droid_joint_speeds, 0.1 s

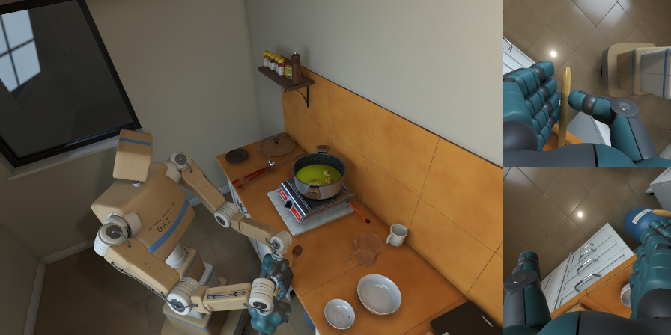R joints 56 16 62 18 -116 -81, 662 -244 161, 0 0 -100, 0 100 0, 156, tips 0 -96 181, 43 93 184, 14 93 184, -14 93 184, -43 93 184. L joints 48 -6 55 -158 104 -159, 573 -16 24, -18 -31 -93, -98 5 17, 20, tips 0 -15 162, 43 -61 183, 14 -61 183, -14 -61 183, -43 -61 183. Torso joints 637. Camera 905 -618 1289, -37 69 -62, 92 36 -14

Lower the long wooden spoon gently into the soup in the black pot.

[0.00, 0.00, 0.00, 0.00, 0.00, 0.00, 0.00, 0.000, 0.000, 0.000, 0.000, 0.000, 0.000, 0.000, 0.000, 0.000, 0.000, 0.000, 0.000, 0.000, 0.000, 0.000, -0.05, 0.00, 0.00, -0.02, -0.04, -0.03, 0.88, 0.000, 0.000, 0.000, 0.000, 0.000, 0.000, 0.000, 0.000, 0.000, 0.000, 0.000, 0.000, 0.000, 0.000, 0.000, 0.000]
